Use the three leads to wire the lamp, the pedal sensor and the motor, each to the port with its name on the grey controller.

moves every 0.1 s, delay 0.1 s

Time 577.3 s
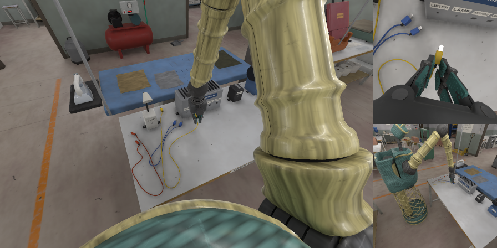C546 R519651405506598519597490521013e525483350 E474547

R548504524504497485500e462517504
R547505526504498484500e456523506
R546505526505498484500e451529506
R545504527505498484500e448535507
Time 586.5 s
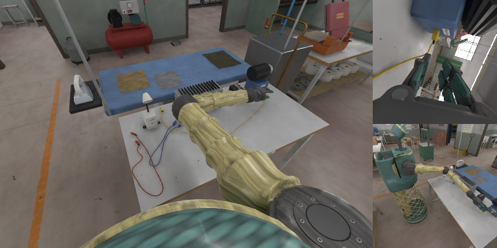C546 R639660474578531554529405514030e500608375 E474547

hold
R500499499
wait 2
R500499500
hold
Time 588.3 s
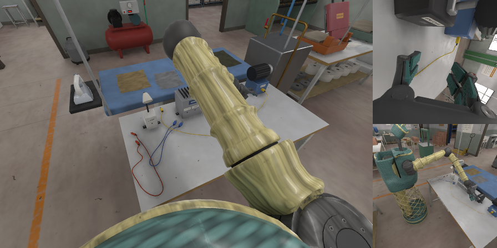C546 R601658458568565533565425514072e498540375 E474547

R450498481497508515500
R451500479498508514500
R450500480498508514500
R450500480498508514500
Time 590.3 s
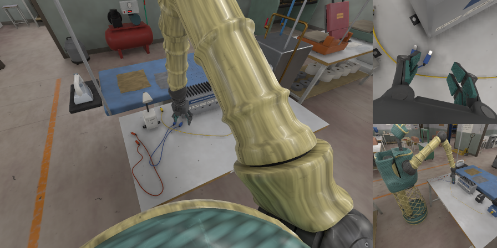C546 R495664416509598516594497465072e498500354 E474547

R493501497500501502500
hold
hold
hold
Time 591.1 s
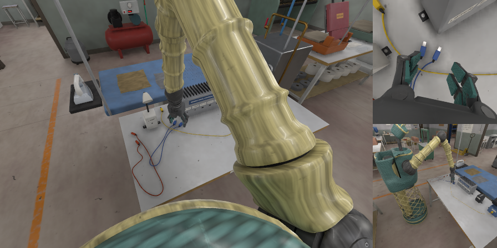C546 R491665414506598516593501463073e497500354 E474547

hold
R499501500500501499460
R499504501500507499460
R499507503500514499460
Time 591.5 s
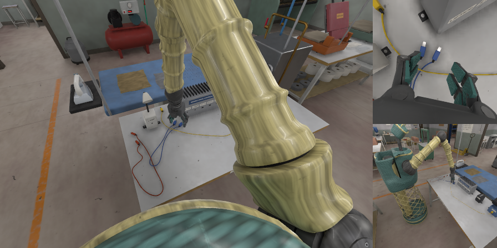C546 R490665414506598516593500462072e496500354 E474547

R498510505500521500468
R497511505500524500500
R498513504500519500500
R499513502500511500500
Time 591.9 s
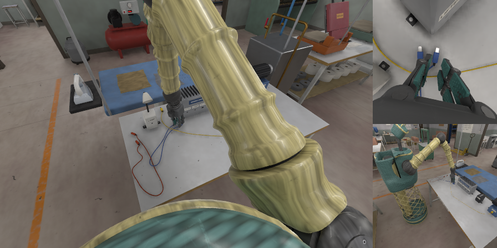C546 R490669416511599513578500438025e489506353 E474547

R500513501500505500500
R500513500
R497509497
R495505495500500500475
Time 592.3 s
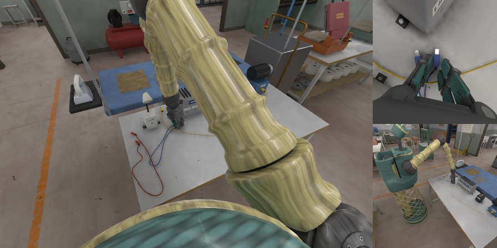C546 R490675417512599512571500430025e485511355 E474547

R497501496
R499502497
hold
hold
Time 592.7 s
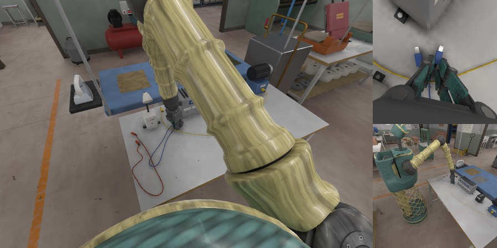C546 R489676416512598512571500429013e484512355 E474547

hold
Re504500502
Re509499505
Re514498508
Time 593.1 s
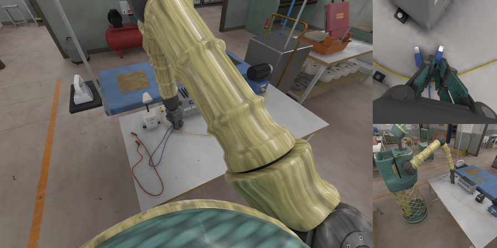C546 R489676416512598512571500429013e484512355 E474547

Re516498509
Re516498509
Re515499508
Re517499509
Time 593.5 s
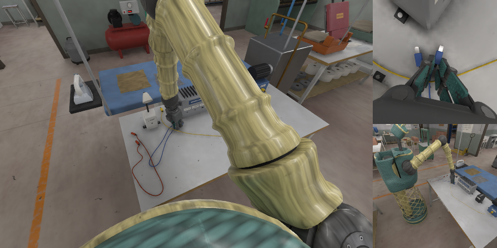C546 R488677416512598512571500429013e490511358 E474547

Re518499509
R501497500e517496507
R501485500e515488500
R506475500499497499500e516480495
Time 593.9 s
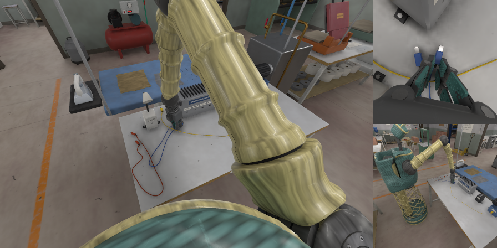C546 R489676415512599512571500429013e497510361 E474547

R523474500496491495500e524481498
R540480502494486492500e531486504
R551489504492482490500e529492507
R554494504492481488500e522497506
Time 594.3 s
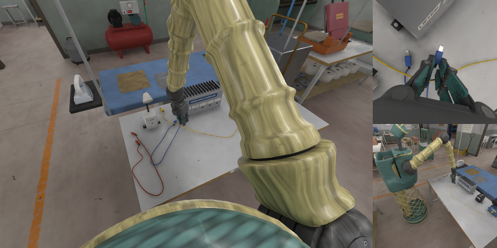C546 R501666416519598508581489442013e507502361 E474547

R553495503494480487500e513499503
R553494503495480486500
R554495504495481485500
R554496506496481484500
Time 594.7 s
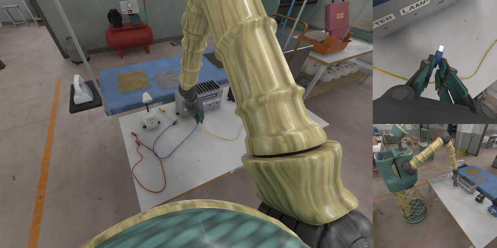C546 R525663418535593507590469470013e515501362 E474547

R554497509497481483500e475510498
R553497512498482481500e465517498
R553497514499483479500e452528498
R552498517501484477500e441540496
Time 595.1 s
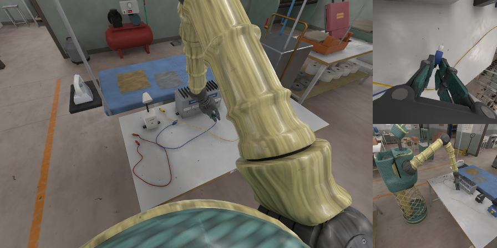C546 R549662422555582514583445496013e506505362 E474547

R550499520502485475500e439553497
R549499523503486474500e440565498
R548499526505487473500e453570502
R546500527507487473500e475567509
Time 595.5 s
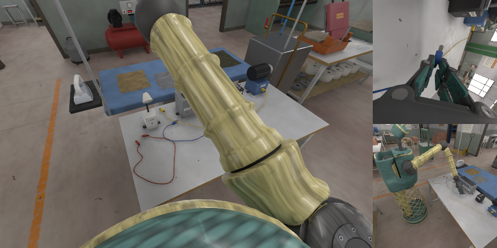C546 R572662431576558530558419510013e485526362 E474547

R546501528508487473500e491565514
R545501528509487473500e494573513
R543501528510487474500
R535503526509489478500
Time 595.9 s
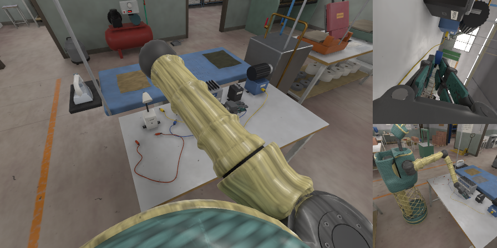C546 R592662442585521548520402508013e479553368 E474547

R518508522506492486500
R505510516504496493500
R499506508
R498502502
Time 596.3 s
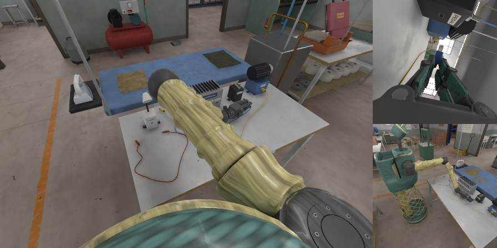C546 R600664451582501557501400501013e481577371 E474547

hold
hold
R497503508
R495505517
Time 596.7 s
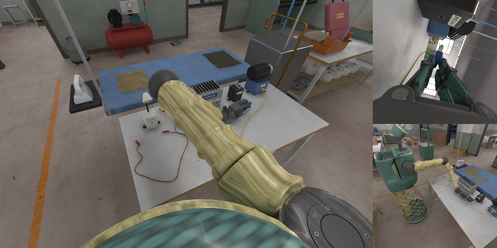C546 R600665452582501557501400501013e482578371 E474547

R494507521500500501500
R494507522
R495505519
R497504515
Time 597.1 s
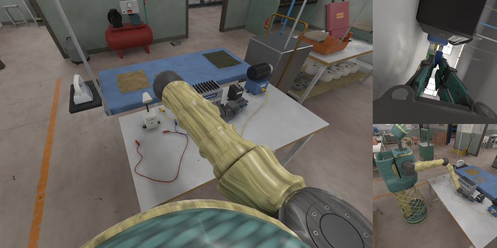C546 R597668461582502557502400501013e485580373 E474547

R498502510
R499500506
R500500504
R500500504
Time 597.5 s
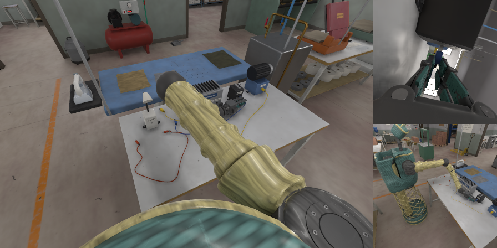C546 R597669465582502557502400501013e488581374 E474547

R499500504
R499499504
hold
R499500503
hold
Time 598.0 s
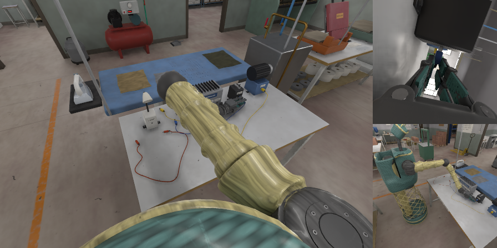C546 R596669466582502557502400500013e488582375 E474547

hold
R498500505e504496502
R497500507
R496500510
R495500512
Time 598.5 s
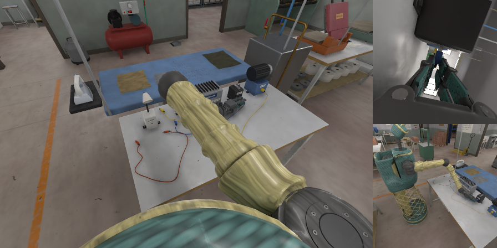C546 R596669467583502556502400500013e489582376 E474547

R494500514
R494500516
R493500517
hold
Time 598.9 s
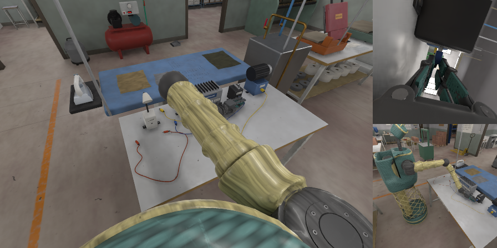C546 R596669467583502556502400500013e490582376 E474547

R493500517
hold
hold
R495500514499495501500
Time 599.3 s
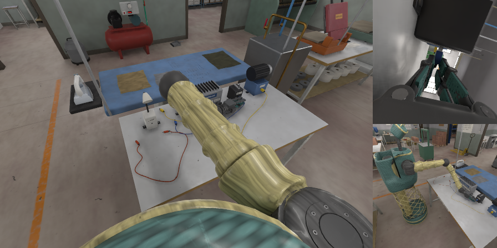C546 R596669467584501554501400500013e490582377 E474547

R497500511499494501500
R499501510500493501500
hold
R496501511500497501500
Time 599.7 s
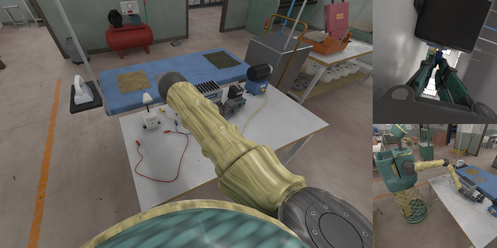C546 R596669468582501558501400500013e489583375 E474547

R495501506499501501500
R495500505499504501500
R496501505499504501500
R498501505499500500500
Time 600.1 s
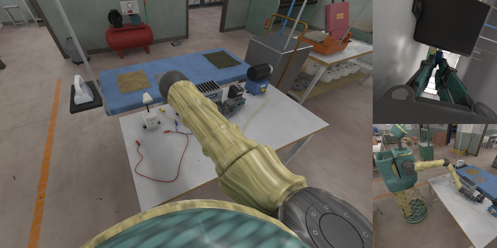C546 R596669468584502554502400501013e490581376 E474547

R499501505499497500500
R498501505
R498501505500498501500
hold
